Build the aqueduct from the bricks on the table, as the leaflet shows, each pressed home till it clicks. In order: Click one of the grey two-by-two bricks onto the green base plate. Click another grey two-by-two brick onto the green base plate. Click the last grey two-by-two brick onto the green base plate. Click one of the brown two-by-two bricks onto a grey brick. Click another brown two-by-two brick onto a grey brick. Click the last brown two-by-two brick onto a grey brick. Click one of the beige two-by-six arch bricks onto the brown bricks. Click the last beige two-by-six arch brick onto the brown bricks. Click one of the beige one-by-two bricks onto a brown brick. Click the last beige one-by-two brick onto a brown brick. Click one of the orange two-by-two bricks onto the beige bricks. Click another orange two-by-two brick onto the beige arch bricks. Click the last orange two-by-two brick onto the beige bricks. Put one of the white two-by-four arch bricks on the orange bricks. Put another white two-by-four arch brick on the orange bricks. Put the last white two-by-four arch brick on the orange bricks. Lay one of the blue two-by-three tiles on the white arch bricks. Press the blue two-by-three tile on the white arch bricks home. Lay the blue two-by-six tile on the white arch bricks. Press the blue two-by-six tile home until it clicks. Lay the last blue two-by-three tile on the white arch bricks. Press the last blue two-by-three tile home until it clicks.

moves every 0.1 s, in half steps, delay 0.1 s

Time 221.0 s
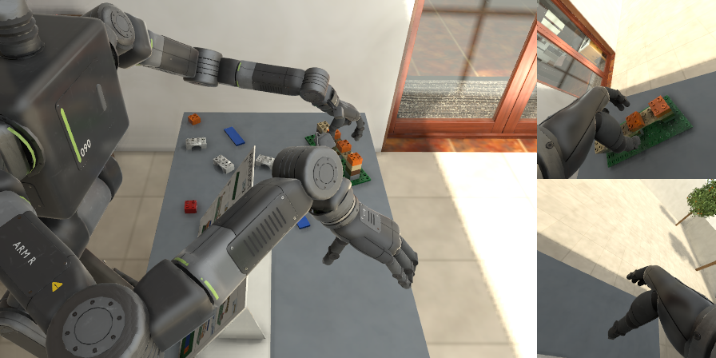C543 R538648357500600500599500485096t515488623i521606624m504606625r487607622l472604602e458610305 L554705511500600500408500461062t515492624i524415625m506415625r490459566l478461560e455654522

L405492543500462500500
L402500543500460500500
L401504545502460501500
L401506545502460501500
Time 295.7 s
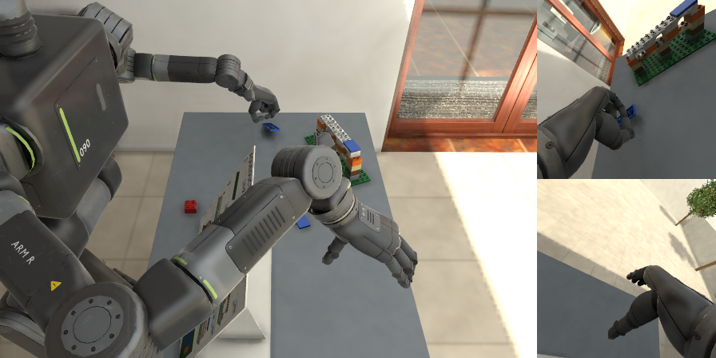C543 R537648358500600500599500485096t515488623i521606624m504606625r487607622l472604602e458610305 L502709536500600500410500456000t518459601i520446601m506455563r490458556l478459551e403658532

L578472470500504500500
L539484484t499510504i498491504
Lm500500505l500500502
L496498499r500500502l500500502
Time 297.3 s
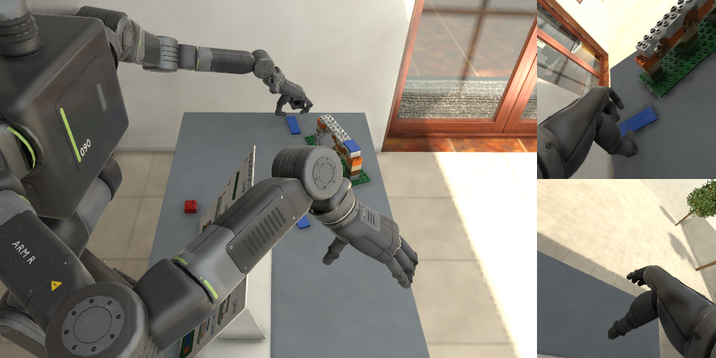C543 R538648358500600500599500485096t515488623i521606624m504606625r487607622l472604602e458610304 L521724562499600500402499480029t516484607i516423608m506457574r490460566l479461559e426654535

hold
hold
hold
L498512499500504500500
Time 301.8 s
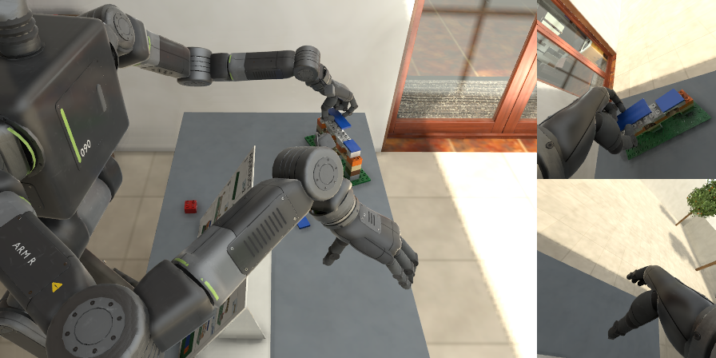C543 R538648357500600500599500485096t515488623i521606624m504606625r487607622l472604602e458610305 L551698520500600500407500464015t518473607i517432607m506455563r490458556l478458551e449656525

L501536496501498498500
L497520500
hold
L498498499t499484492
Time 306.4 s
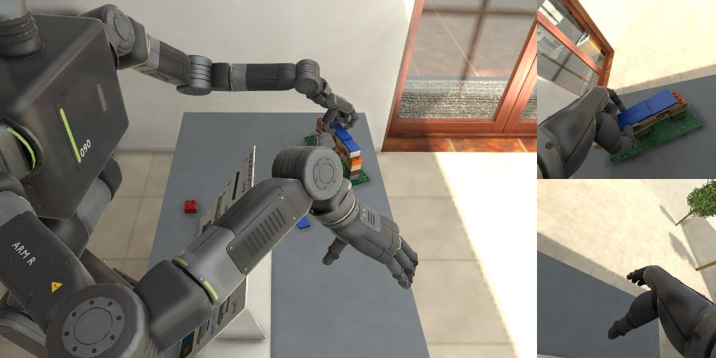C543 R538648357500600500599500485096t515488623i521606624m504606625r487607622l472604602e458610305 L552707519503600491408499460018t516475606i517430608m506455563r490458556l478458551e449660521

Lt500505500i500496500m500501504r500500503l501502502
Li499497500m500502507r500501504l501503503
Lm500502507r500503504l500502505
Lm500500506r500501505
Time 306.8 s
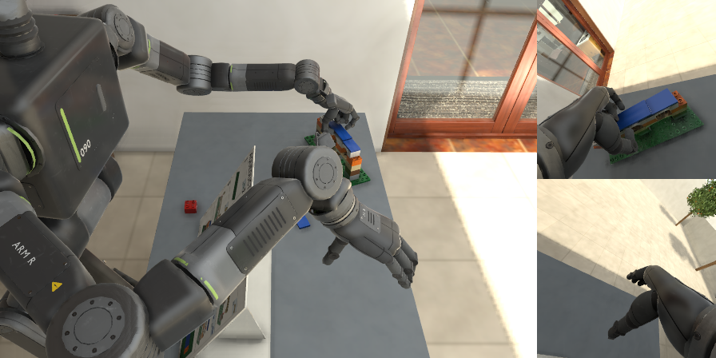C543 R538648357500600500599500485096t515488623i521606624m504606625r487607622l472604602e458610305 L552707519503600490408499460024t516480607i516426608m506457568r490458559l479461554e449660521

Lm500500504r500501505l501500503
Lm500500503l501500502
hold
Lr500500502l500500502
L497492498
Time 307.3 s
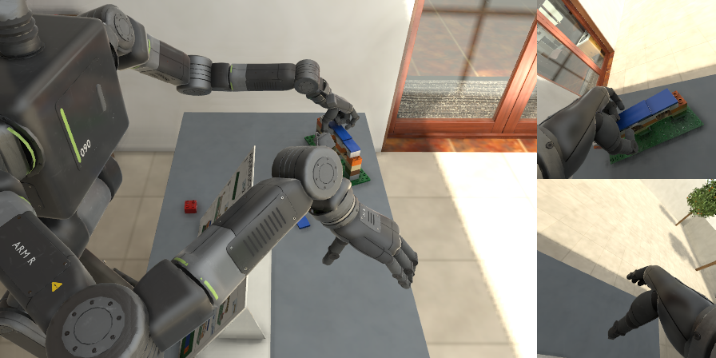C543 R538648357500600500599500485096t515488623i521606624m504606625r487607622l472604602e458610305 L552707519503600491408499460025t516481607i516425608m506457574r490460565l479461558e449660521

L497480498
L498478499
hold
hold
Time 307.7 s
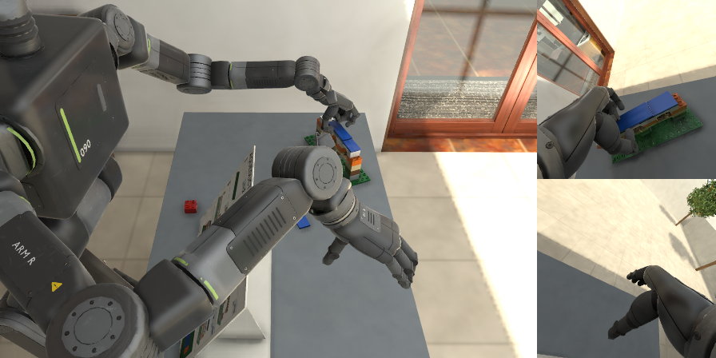C543 R538648357500600500599500485096t515488623i521606624m504606625r487607622l472604602e458610305 L552704519503599491408499460025t516481607i516425608m506457574r490460566l479461559e449659521

hold
L494498498514498498500t501495500i501506500
L490500497522498496500t501489500i501511500
L491500496517500497500i501512500
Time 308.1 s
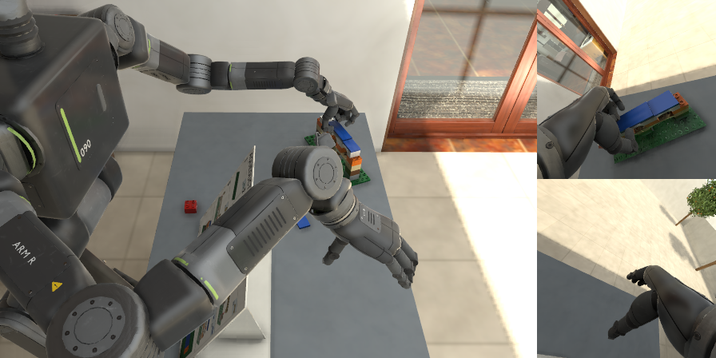C543 R538648357500600500599500485096t515488623i521606624m504606625r487607622l472604602e458610305 L551704519504600499409503459017t517476607i517431608m506457574r490460566l479461559e448660521

L495498496508500499500t501492500i502511500
Lt501495500i501505500
Lt500496500i500504500
Li500501500
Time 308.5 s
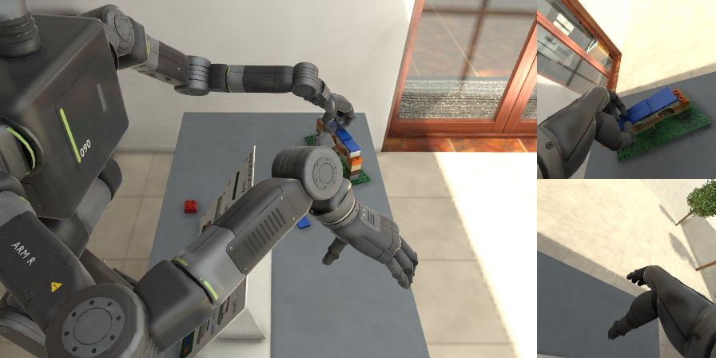C543 R538648357500600500599500485096t515488623i521606624m504606625r487607622l472604602e458610305 L551704519505600502409505459004t518467607i519440608m506457574r490460566l479461559e448661521

Lt500501498i501506498r500500499l500500499
Lt500501500i500501500r499500500l500500501
Lt500499500i500501500
L498502499t501494498i501504498m500500499r500500499l500499499
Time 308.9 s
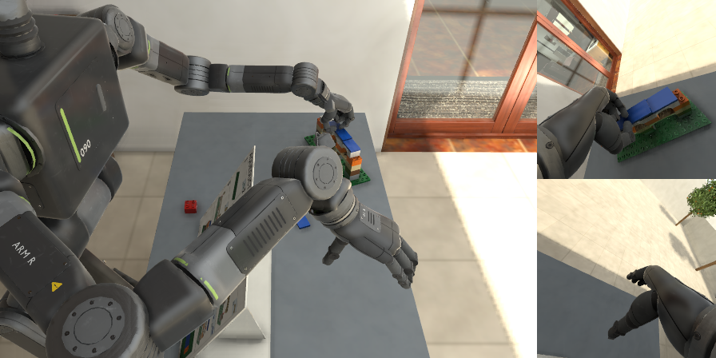C543 R538648357500600500599500485096t515488623i521606624m504606625r487607622l472604602e458610305 L551704519505600502409505459002t517467606i519444607m506457574r490460566l478461559e448661521

L498510499t500498500i500499500m500500501r501500500l501500500
L498514499t500499501
L497516498r500500501l500500501
L497522498i499497502
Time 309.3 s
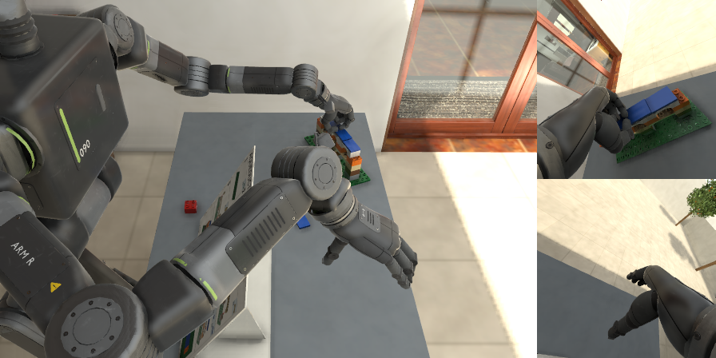C543 R537648357500600500599500485096t515488623i521606624m504606625r487607622l472604602e458610305 L551705519505600502409506459000t518463605i519444606m507457574r491460566l479461560e448661521

L497528500
L497534500t500502503i499497503
L497540500t501501502i500499502m500500499r500500499
L497546500t501498500i500501501m500500497r500500497l501500498
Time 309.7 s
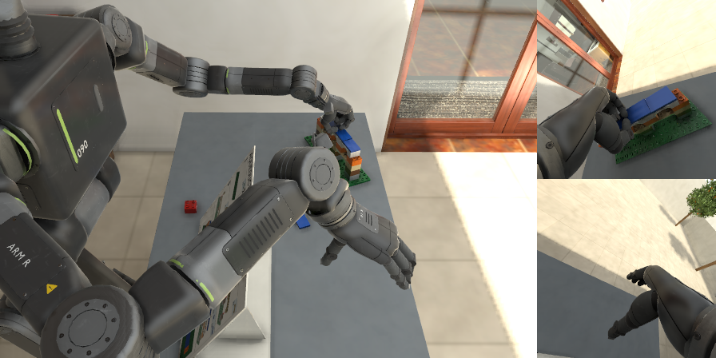C543 R537648357500600500599500485096t515488623i521606624m504606625r487607622l472604602e458610305 L551706519507600502409508459000t517463605i519445605m507457574r490460566l478461560e448662520

L496550499t501496499i500502501
Lm500500497r500500497l501500497
Lt501497501i500501503m500500497r500500497
Lt501499502m500500497r500500497l501500497
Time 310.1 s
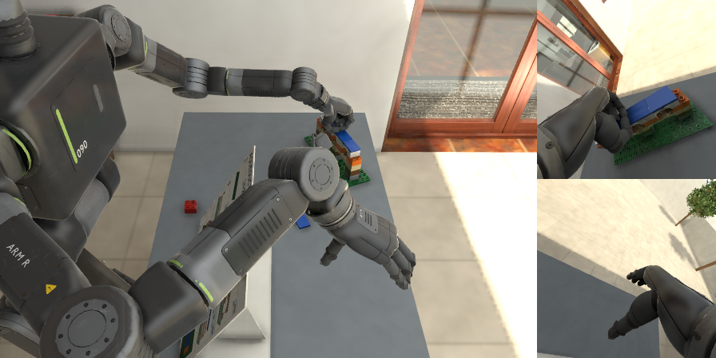C543 R537648357500600500599500485096t515488623i521606624m504606625r487607622l472604602e458610305 L552707519508600502409508459000t517459601i520447602m507457570r490460562l479461557e448662520

Lm500500497r500500497
Lm500500497r500500497l500500498
L494546498m500500497l500500498
L494550498t500500503i499500504m500500497r500499497l500500498
L492554497m500500497l500499498
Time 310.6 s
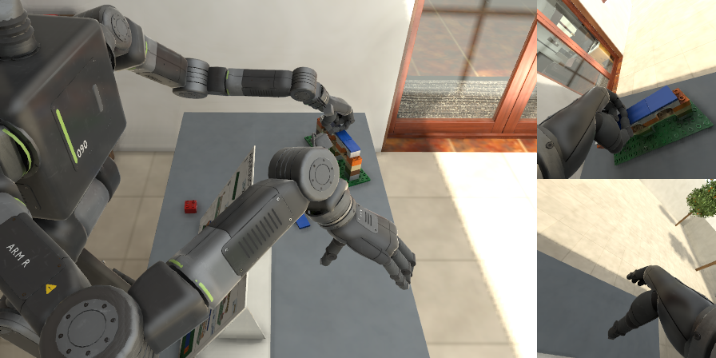C543 R537648357500600500599500485096t515488623i521606624m504606625r487607622l472604602e458610305 L552707519508600502409508459000t518459601i520447602m507457566r491460559l479461554e448662520

L492558497i499499504m500499498
Lr499499499l500499499
Lm500499499l500499499
L494558498
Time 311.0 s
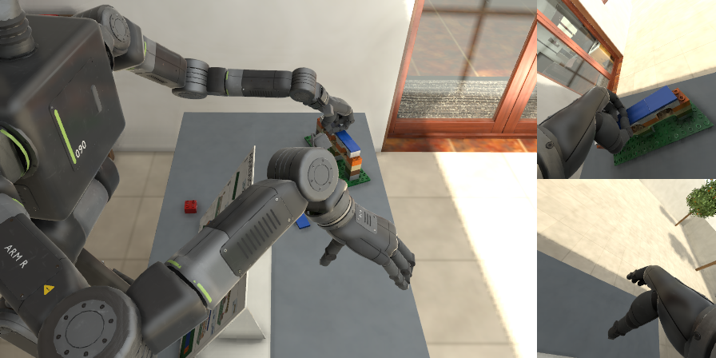C543 R536648357500600500599500485096t515488623i521606624m504606625r487607622l472604602e458610305 L552707519508600502409508459000t517459600i520447602m507456563r490459557l478459551e448662519

Lm500499499r500498499l500499499
hold
L492556497i499500504
L492544497
L492532497
L494518498
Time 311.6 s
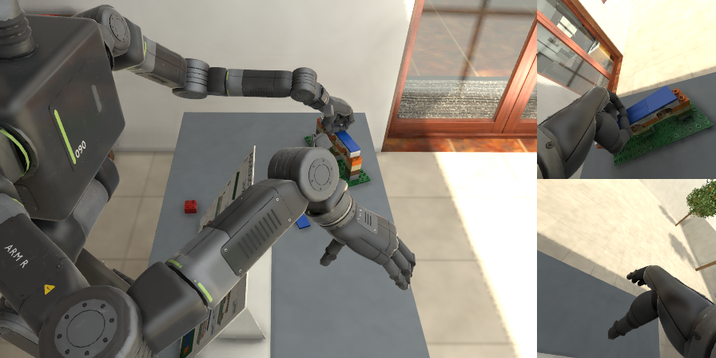C543 R537648357500600500599500485096t515488623i521606624m504606625r487607622l472604602e458610305 L552707519508600502409508459000t517459601i520447602m507455562r490457556l478458551e448662519

L494506498
L494494498t501500502
L494484498t501500502i500499502
L496484499t501501501i500498501m500501501r500500501l500500501
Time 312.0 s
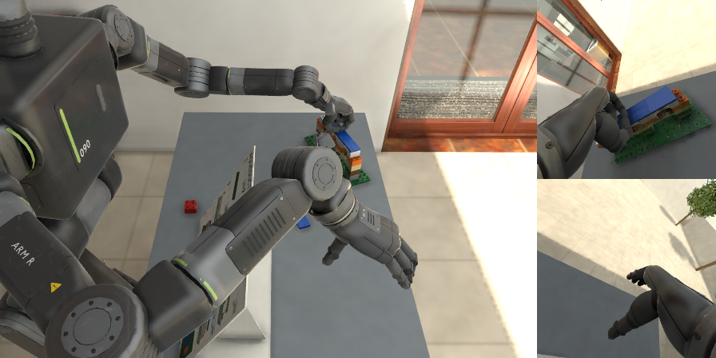C543 R538648357500600500599500485096t515488623i521606624m504606625r487607622l472604602e458610305 L551706519505600502409505459000t517460604i519447605m507455562r490457556l478458551e448661520

L496488499t500504502i499496502m500502508r500502507l501502506
Li499496502m500501508
Ll500501504
Lm499499504r500500502l500500502
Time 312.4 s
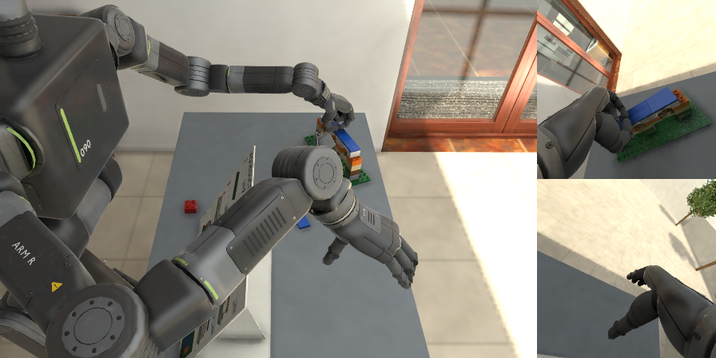C543 R538648357500600500599500485096t515488623i521606624m504606625r487607622l472604602e458610305 L551705519505600502409505459000t518463606i518443608m507456570r490459562l479460556e448661521

Lr500500502l500500502
Lr500500502
Lm500500502r500500502
Ll500500501
Lr500501501
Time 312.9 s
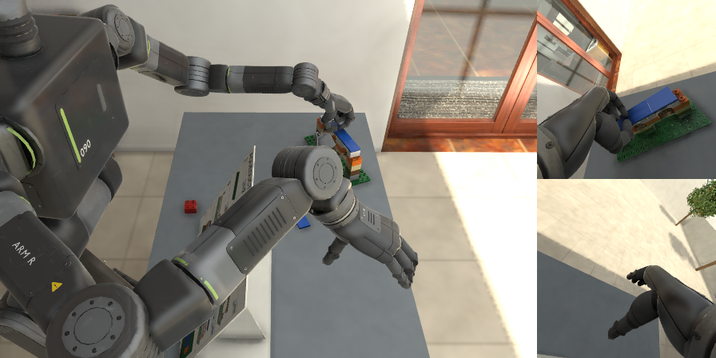C543 R538648357500600500599500485096t515488623i521606624m504606625r487607622l472604602e458610305 L551705519505600502409505459000t518464606i518442608m506456574r490459565l478460559e448661521

Lm500500501
Ll501501501
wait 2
L492496497
L491496496
L492502497
L497510498
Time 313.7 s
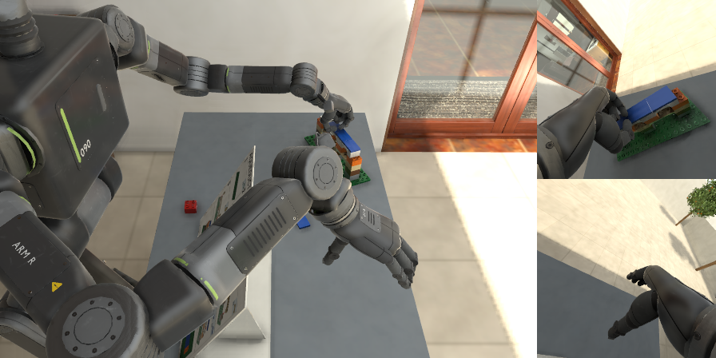C543 R538648357500600500599500485096t515488623i521606624m504606625r487607622l472604602e458610305 L550705519505600502409505459000t518464606i518442608m506456574r490460566l479461560e447661521

L497514498
L498512499
R498498499 L497518498
L497524498
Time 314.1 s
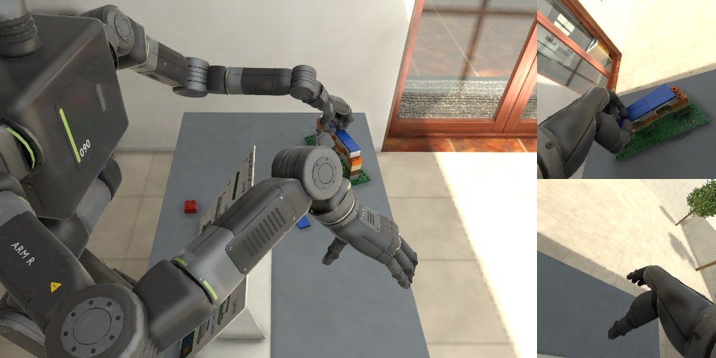C543 R537648357500600500599500485096t515488623i521606624m504606625r487607622l472604602e458610305 L550706519505600502409506459000t518463605i519442607m506456574r490460566l479461560e447662521

L497528498t500501502
L496534499i499500502
L496540499i499499503
L496544499
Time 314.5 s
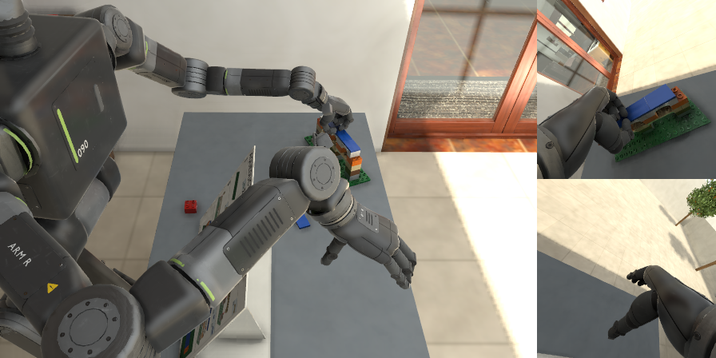C543 R537648357500600500599500485096t515488623i521606624m504606625r487607622l472604602e458610305 L550706519507600502409508459000t517463604i519443606m506456574r490460566l479461560e447662520

L496546499t500501504i499499504
hold
Lt500502505i499498505
hold
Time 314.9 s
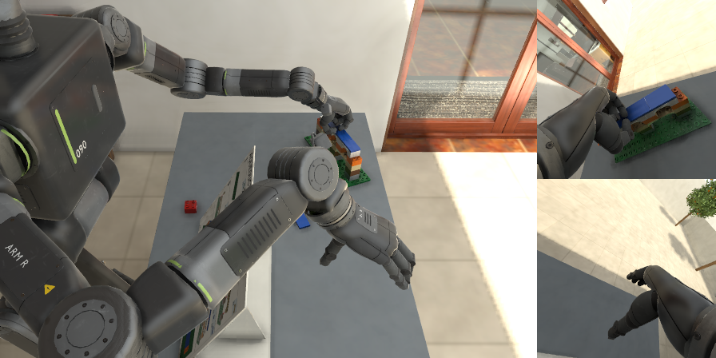C543 R536648357500600500599500485096t515488623i521606624m504606625r487607622l472604602e458610305 L550706519508600503409508459000t517463604i519443606m506456574r490460566l479461560e447662520

L494536498t501508506i498491505
L494510498t500515506i497484505
L494482498t499522505i496476503
L490462497t498522501i496472501
L483452493t498509498i498482498
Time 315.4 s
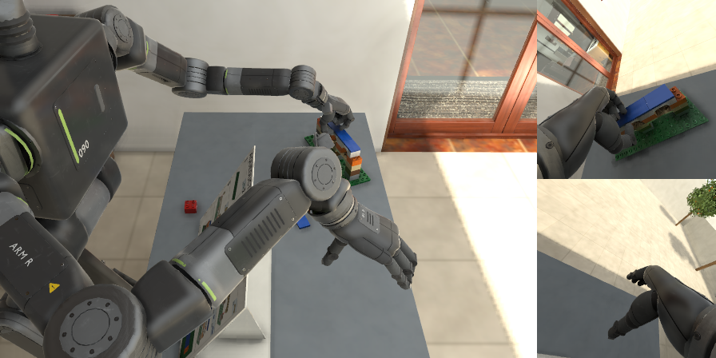C543 R537648357500600500599500485096t515488623i521606624m504606625r487607622l472604602e458610305 L550705518505600502409506459018t517476610i517430610m506456574r490460566l479461560e447662521

L471468486t499501498i500500498
L464486482t500498499i501508499
L465502480
L468506479
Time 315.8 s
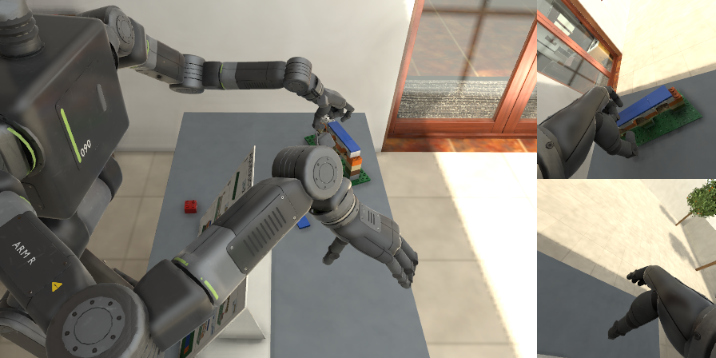C543 R537648357500600500599500485096t515488623i521606624m504606625r487607622l472604602e458610304 L545699516505600502409505459032t515484607i515419608m506456574r490460566l479461560e443661524

L470506481i500502500
L469506478i500501500
L469506478
L470508476
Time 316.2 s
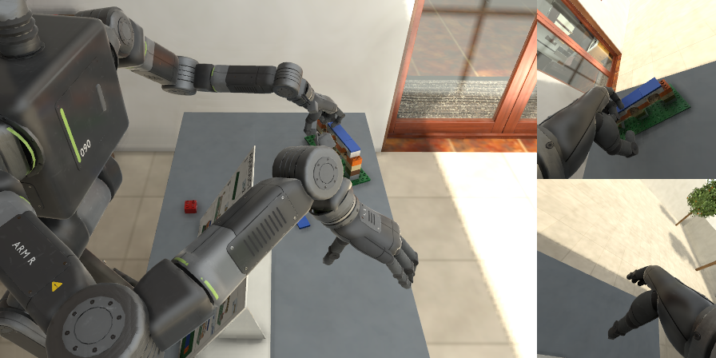C543 R538648357500600500599500485096t515488623i521606624m504606625r487607622l472604602e458610305 L539701512505600502409505459030t516484607i516423608m506456574r490460566l479461560e438663524

L472508475
L473508473
L474508474
L477508474500502500500
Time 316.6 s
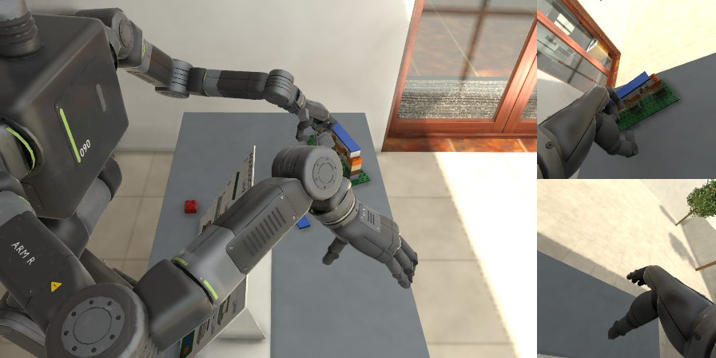C543 R538648357500600500599500485096t515488623i521606624m504606625r487607622l472604602e458610305 L533703507505600502409505459030t516484607i516423608m506456574r490460566l479461560e434665524

L477510471500504500500e487504501
L478510469500512500500
L481510469500534500500
L483510468499554502500
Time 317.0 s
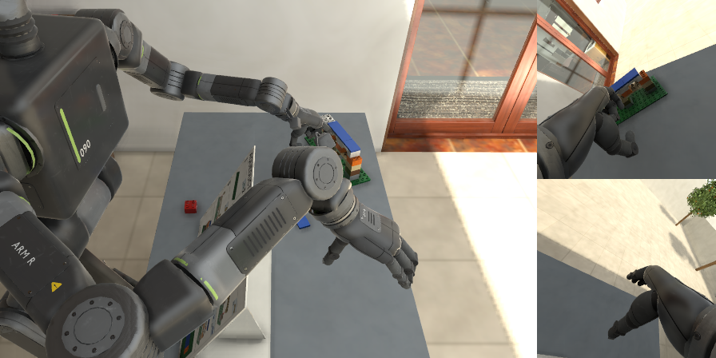C543 R538648357500600500599500485096t515488623i521606624m504606625r487607622l472604602e458610305 L529706501505600502407505463030t516484607i516423608m506456574r490460566l479461560e431666524

L485510469499562502500
L486510468499564502500
L489510467500564500500
L492508467500564500500
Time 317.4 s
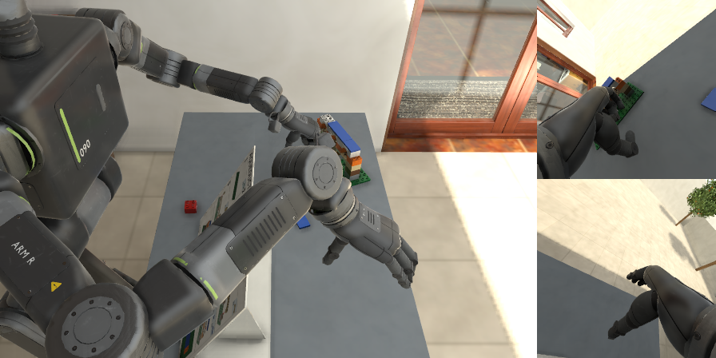C543 R538648357500600500599500485096t515488623i521606624m504606625r487607622l472604602e458610305 L526709494504600500400504504030t516484607i516423608m506456574r490460566l479461560e429658531

L493506465499562502500
L496506465499562502500
L497508466500564500500
L500508466500564500500
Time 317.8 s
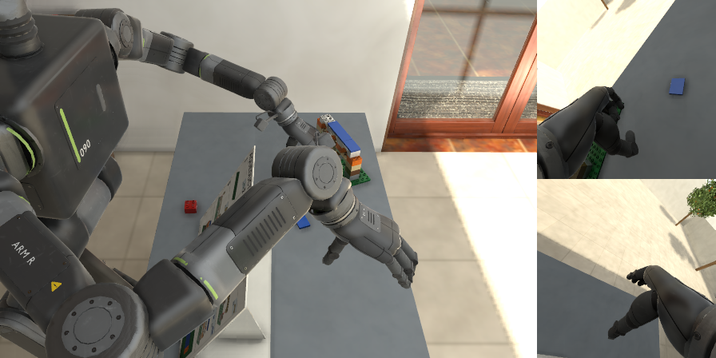C543 R538648357500600500599500485096t515488623i521606624m504606625r487607622l472604602e458610305 L524711486503600499415503553030t516484607i516423608m506456574r490460566l479461560e436650536

L501506464500562500500
L501506464499562502500
L501506464499562502500
L502506462500564500500
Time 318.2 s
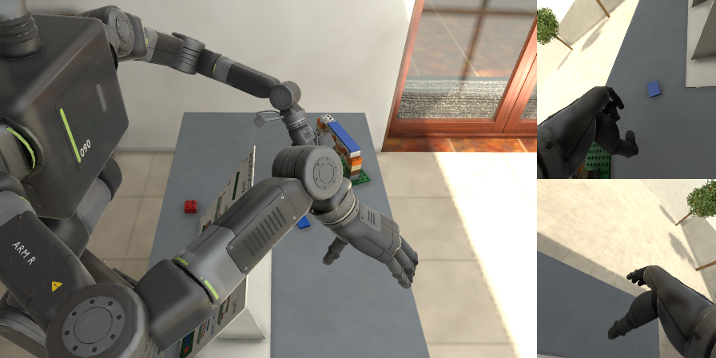C543 R538648357500600500599500485096t515488623i521606624m504606625r487607622l472604602e458610305 L525713478501600498448502585030t516484607i516423608m506456574r490460566l479461560e446652530

L502506462501564498500
L502504462501562498500
L502504462500564500500
L501504464502564501500
